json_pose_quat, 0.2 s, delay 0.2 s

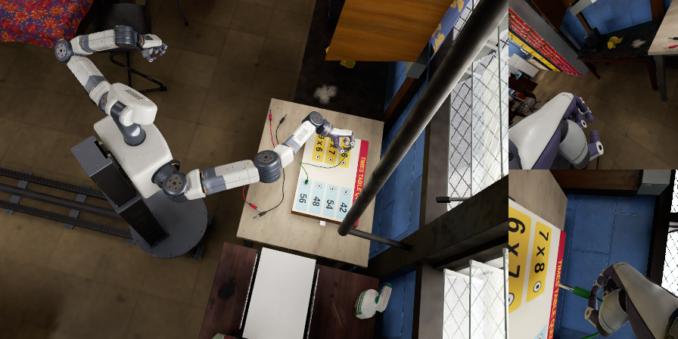R 764 -481 163, -10 -82 -56, 97 -21 13, 0, tips 18 37 106, 19 53 108, 7 45 63, -10 43 56, -22 42 51. L 349 350 292, 0 0 -100, -99 -10 0, 7, tips 17 -31 106, 18 -63 108, 6 -43 74, -10 -41 66, -22 -39 60. Base. Camera -61 -777 1682, 27 29 -92, 78 -63 3
{"right": {"position": [0.764, -0.481, 0.163], "rotation": [0.337, 0.706, 0.531, -0.326], "gripper": 0.000, "thumb": [0.018, 0.037, 0.106], "index": [0.019, 0.053, 0.108], "middle": [0.007, 0.045, 0.063], "ring": [-0.010, 0.043, 0.056], "little": [-0.022, 0.042, 0.051]}, "left": {"position": [0.349, 0.350, 0.292], "rotation": [0.000, 0.743, -0.669, 0.001], "gripper": 0.007, "thumb": [0.017, -0.031, 0.106], "index": [0.018, -0.063, 0.108], "middle": [0.006, -0.043, 0.074], "ring": [-0.010, -0.041, 0.066], "little": [-0.022, -0.039, 0.060]}, "base": [0.000, 0.000, 0.000]}

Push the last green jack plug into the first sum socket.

{"right": {"position": [0.772, -0.501, 0.129], "rotation": [0.372, 0.616, 0.576, -0.387], "thumb": [0.018, 0.043, 0.104], "index": [0.019, 0.048, 0.106]}, "left": {"index": [0.017, -0.063, 0.108], "middle": [0.006, -0.044, 0.074], "little": [-0.021, -0.039, 0.060]}}
